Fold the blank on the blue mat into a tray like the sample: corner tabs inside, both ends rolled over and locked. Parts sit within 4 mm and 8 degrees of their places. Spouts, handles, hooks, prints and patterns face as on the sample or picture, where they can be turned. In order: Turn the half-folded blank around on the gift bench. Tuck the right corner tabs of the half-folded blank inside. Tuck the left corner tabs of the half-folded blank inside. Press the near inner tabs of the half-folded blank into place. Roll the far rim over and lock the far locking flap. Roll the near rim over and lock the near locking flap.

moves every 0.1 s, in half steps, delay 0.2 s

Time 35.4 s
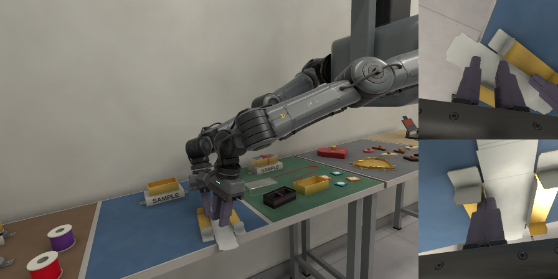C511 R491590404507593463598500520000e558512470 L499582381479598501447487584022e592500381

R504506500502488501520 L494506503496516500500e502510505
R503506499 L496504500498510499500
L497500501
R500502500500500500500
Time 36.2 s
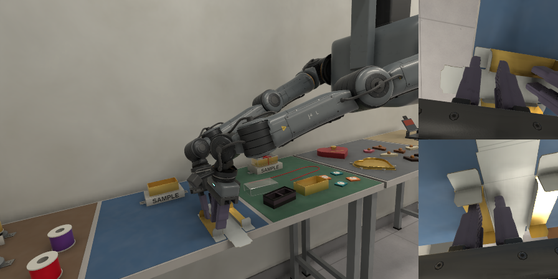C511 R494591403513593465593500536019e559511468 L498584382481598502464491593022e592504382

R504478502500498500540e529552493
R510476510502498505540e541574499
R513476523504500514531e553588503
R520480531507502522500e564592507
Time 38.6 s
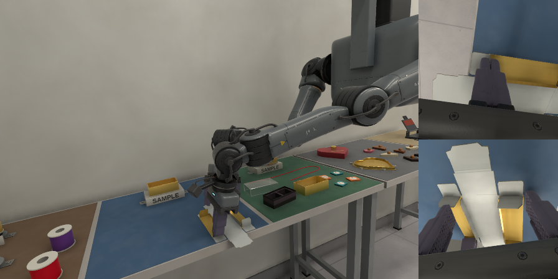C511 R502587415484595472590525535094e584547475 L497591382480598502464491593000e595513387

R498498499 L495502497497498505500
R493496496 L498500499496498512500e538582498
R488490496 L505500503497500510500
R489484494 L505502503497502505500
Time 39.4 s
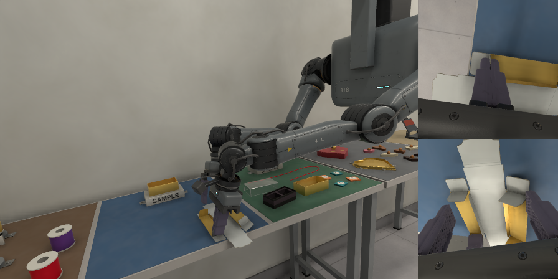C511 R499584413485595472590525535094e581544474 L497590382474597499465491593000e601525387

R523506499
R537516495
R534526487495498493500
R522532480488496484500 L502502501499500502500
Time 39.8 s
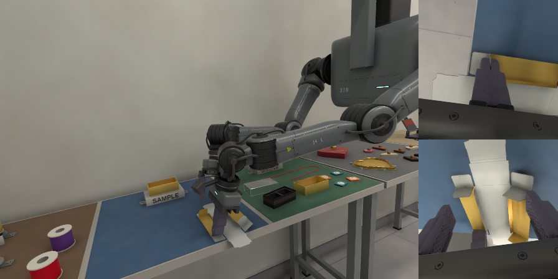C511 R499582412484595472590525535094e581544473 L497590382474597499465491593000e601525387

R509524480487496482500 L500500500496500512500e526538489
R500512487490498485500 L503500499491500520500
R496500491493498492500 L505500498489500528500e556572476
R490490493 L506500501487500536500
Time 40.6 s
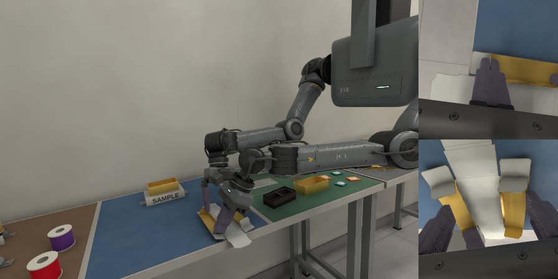C511 R502586407498592462592517536094e580540469 L498589382447584488467492594000e617544380

R480504491504500488500 L500498500495500518500
R488514496506500485500 L500500500497500510500
R496520500505500487500 L500500500
R500522500504500488494
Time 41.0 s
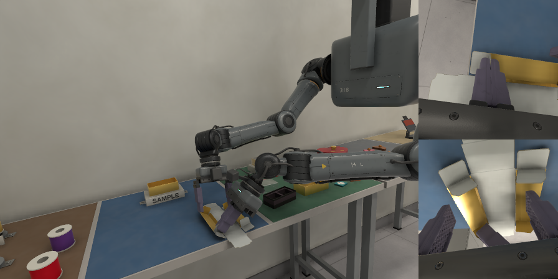C511 R497585405504593465593509536094e571531468 L499589383431570482469493595000e625549374

R502518501504502493500
hold
hold
hold
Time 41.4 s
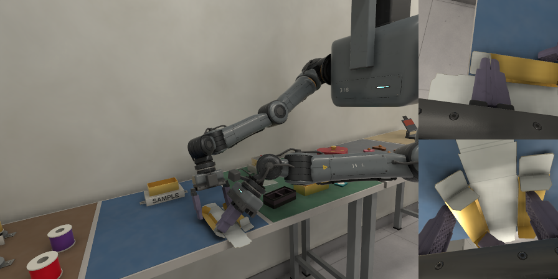C511 R497590405513594468593500536094e564521468 L499588383430569482469493595000e626549373

hold
L500500500500500500518
hold
hold
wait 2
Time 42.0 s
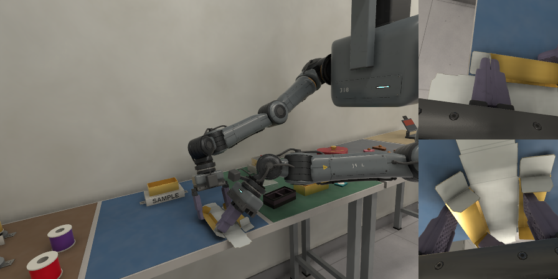C511 R497590405512594468593500536088e564522468 L499588383430569482469493595000e626549374

hold
hold
L505496503502498492500
L512490504505496482500
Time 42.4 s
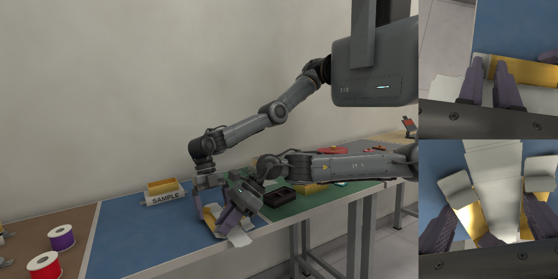C511 R497590405512594468593500536088e564522468 L499589383430569482469493595018e626549374

L513488505507494474500
L517494507507494465500
L520500509506498463500
L522506510506500463500
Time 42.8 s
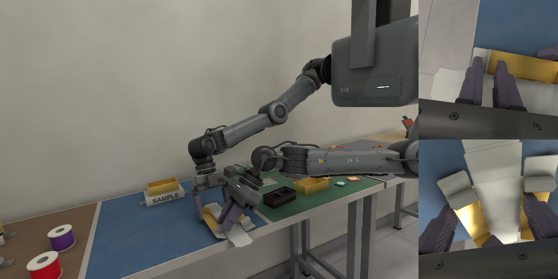C511 R497590405512594468593500536088e564522468 L501587384442580483465494593018e623548376

L521510507506500463500
L517510507508500464500
L511514506512500465500
L507520504514500465500
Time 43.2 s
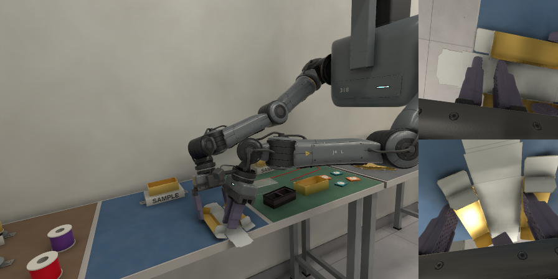C511 R497590405512594468593500536088e564522468 L506588386467594487464500593018e615542383

L504520502512502470500
R500498500 L502516501508500477500
R506492501 L504512500505500487500
R512488504
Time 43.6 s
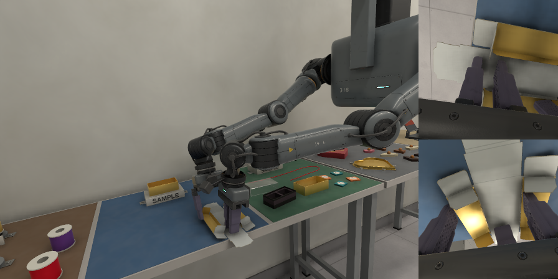C511 R497590405512594468593500536088e564522468 L507592387491600497464500593018e603529387

R517488507
R517490507500500500470
R512494504
R505496503
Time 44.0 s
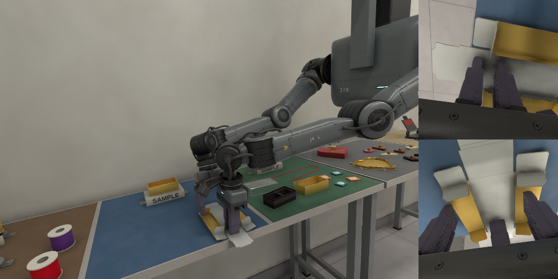C511 R499587406512594468593500536088e567526468 L507593387494600498464500593018e599522388

L502500501
L502494501
R501500498 L501488498
L499486497500498500482
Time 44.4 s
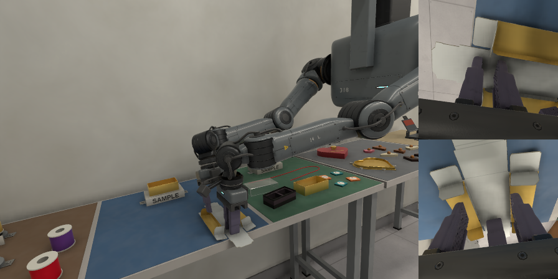C511 R500586406512594468593500536058e569528468 L507592387495600498464500593018e599522388

L500492500
L500496500
hold
hold
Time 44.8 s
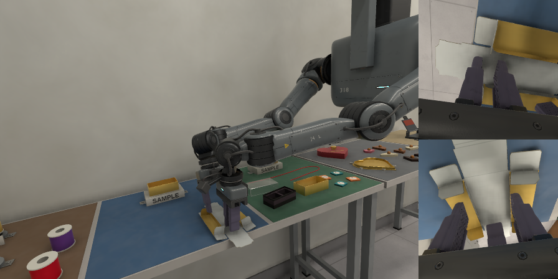C511 R500586406512594468593500536058e569528468 L507590387495600498464500593018e600523388

L500500500
hold
hold
R505500503498500504536 L500486500500502500522
R511500506496500507500 L498474499
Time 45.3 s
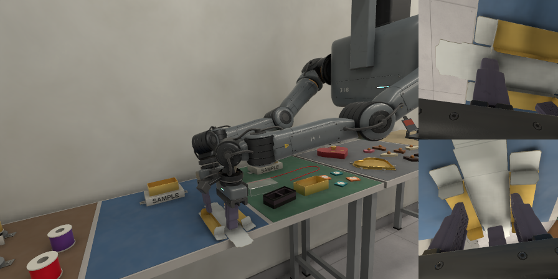C511 R500586406512594468593500536058e569528468 L507590387495600498464500593000e600523388

R516502504496500512500 L493478496499500506500
R518500505495500513500 L484488491498500517500
R520502506495500513500 L470496484498500533500
R517502507496500512500 L462498482498500542500
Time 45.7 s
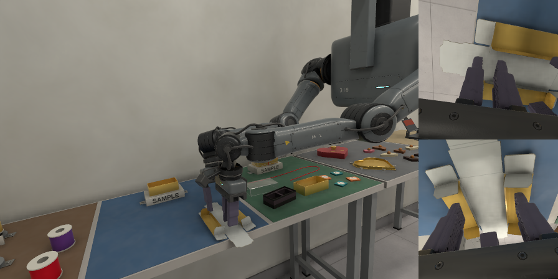C511 R502586407506594466593508536074e575534468 L506586386491600498464499593022e601525387

R513500505495500509500 L471498487496500532500
R508500502497500505500 L480502494498500517500
R502506501 L488512498501500507500
R498512499 L492520498501500503500
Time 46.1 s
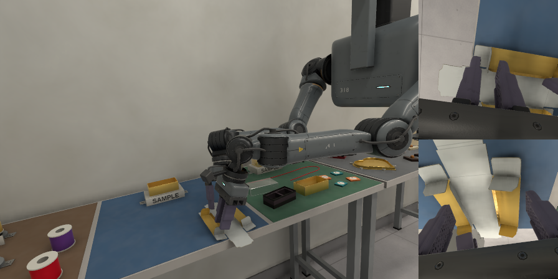C511 R506586408498593462592516535094e583542468 L500585383467594495465492593022e607534384

R498516499 L496520500
R497514501 L499518502500500500478
R497508501499500502500
L500502500
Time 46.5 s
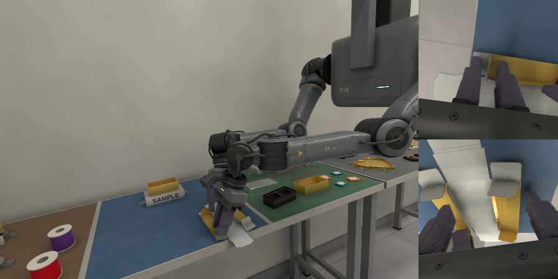C511 R506589408498593463592516535094e583543469 L498589383465594496466491594022e607534384

hold
hold
hold
hold
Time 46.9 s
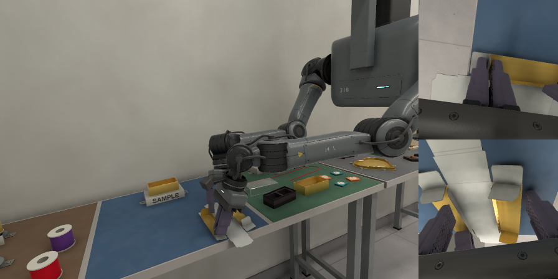C511 R506590408497593462592517535094e583544470 L498590383465594496466491593001e607534384

R496500498 L500500500499500502500
R493500496 L500500500497500505500
R493498496 L500498500496500512500
R494492499 L503498499493500517500
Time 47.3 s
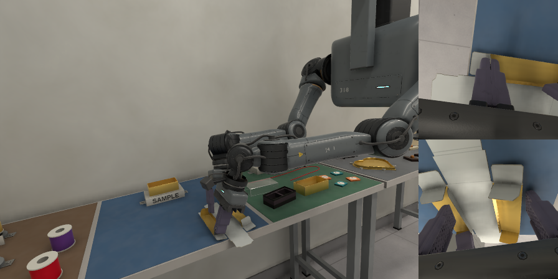C511 R505590408497593462592517535094e583543470 L498590383464593495466492594000e608534384

R495488497 L504500500489500524500
R491484495 L504498502488500530500
R485484494501500498500 L504496502489500533500
R480484494502500496500 L505496503487502532500
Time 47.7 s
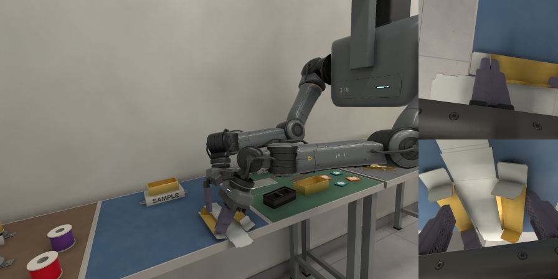C511 R504588407497593462592517535094e581542470 L499589383450586489467492594000e614542381

R477490492504500493500 L504498502489502528500
R476496489504500488500 L504498502493500521500
R485498494 L502498501496500512500
hold
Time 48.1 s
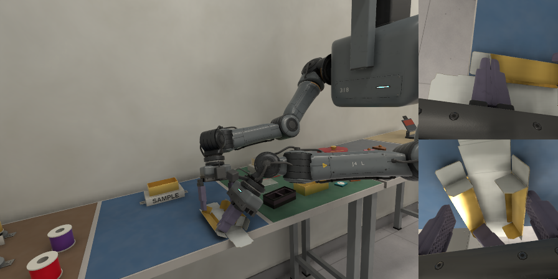C511 R499585406502593464593512536094e576536469 L500589383432571483469493595000e625549373

hold
R500500500
hold
hold
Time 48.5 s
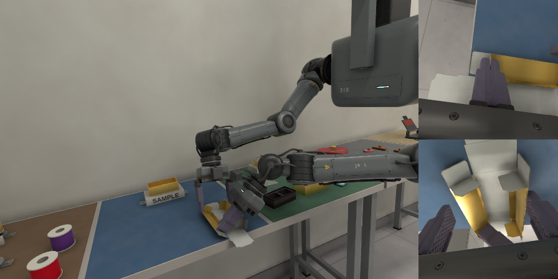C511 R498585405503593465593510536094e572532468 L500589384430569482469493595000e626549371

hold
R500512500503500495500
R498522499505500487500
R496522498505500487500
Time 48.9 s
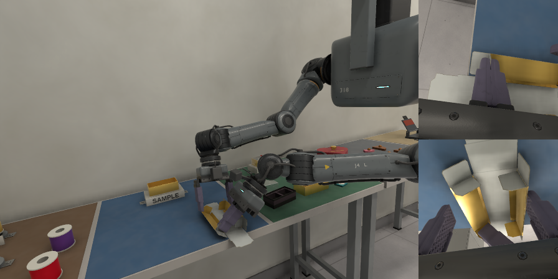C511 R498585405504593465593510536094e572532468 L500589384430569482469493595000e626549372

R498518499503500490494
R502512501503500495500
hold
hold
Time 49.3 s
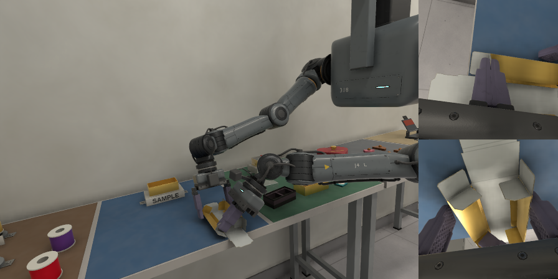C511 R497589405512594468593500536094e565524469 L500588384430569482469493595000e626549372

hold
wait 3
L500500500500500500518
hold
hold
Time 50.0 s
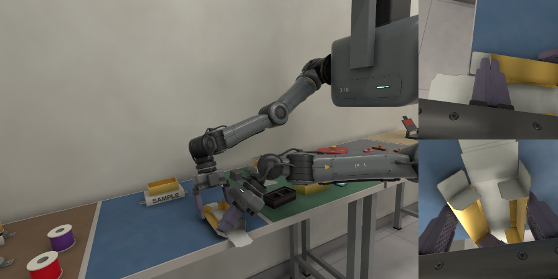C511 R498589405513594468593499536088e565523469 L500588384430569482469493595000e626549372

hold
L502500501
hold
L502500501499500497500
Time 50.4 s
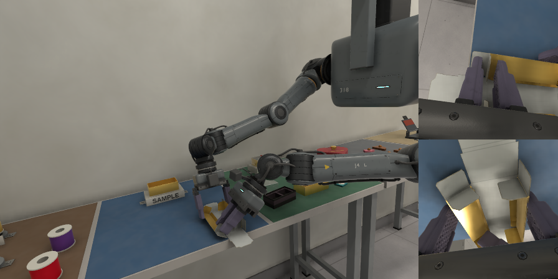C511 R498589405513594468593500536088e565523469 L500588383430569482469493595018e626549372

L505494503501498489500
L510490503506494480500
L515492506508494472500
L519496508507496465500
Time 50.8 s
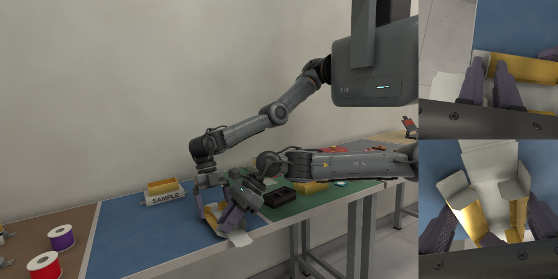C511 R498589405513594468593499536088e565523469 L500588384432571482468494595018e626549372

L522502510506498463500
L522506510506500463500
L520510509508500464500
L517510507508500464500
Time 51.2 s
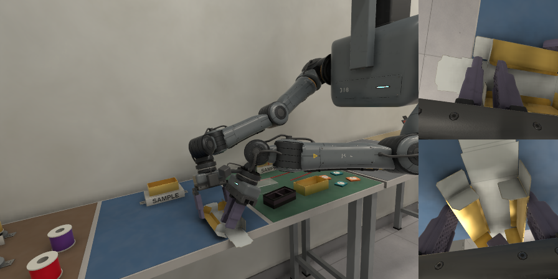C511 R497589405513594468593500536088e565523469 L505587385455588485464497593018e619546379

R502504501 L512516504511500463500
L505520503513500464500
L503520504511500472500
R504500502 L504516502509500480500
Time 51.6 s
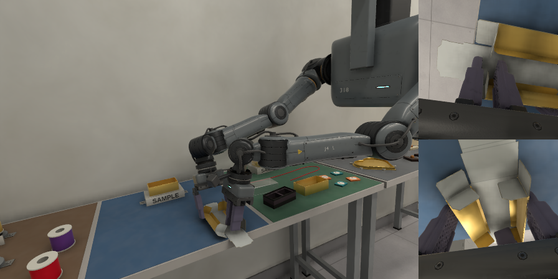C511 R498589405512594468593500536088e565523469 L508591386482598493464500593018e609537386

R510496503 L506510501504500488500
R512490502
R516486504
R517490507500500500470
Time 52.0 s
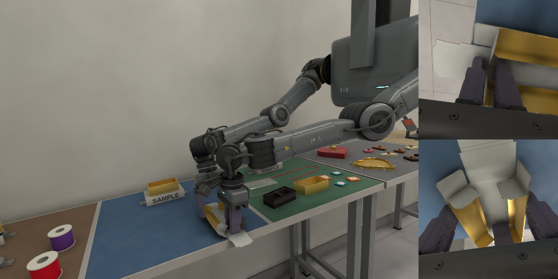C511 R498588405512594468593500536088e566525469 L508593387495600498464500593018e600523387

R512494504
L502504501
L502498501
R499498502 L502492501
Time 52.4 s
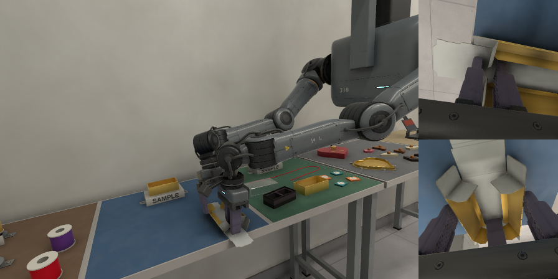C511 R501586406512594468593500536087e570529468 L508593387495600498464500593018e600523387

L500488500
L498486499500500500482
hold
hold
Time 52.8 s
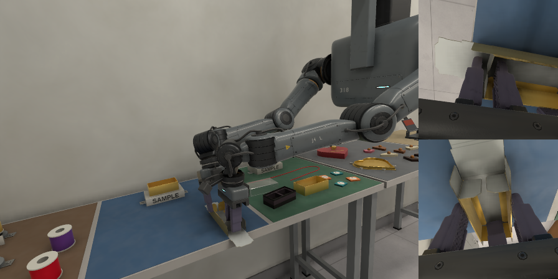C511 R501586407512594468593500536058e570529468 L509591387495600498464500593018e600524387

hold
hold
hold
hold
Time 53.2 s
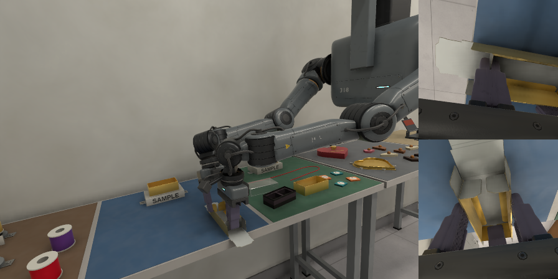C511 R501586407512594468593500536058e570529468 L508590387495600498464500593000e600524387

hold
R494506515503500499510
R489512533506500501500 L500500500500500500500
R484516543507500504500 L500500500
R484516546509500505500
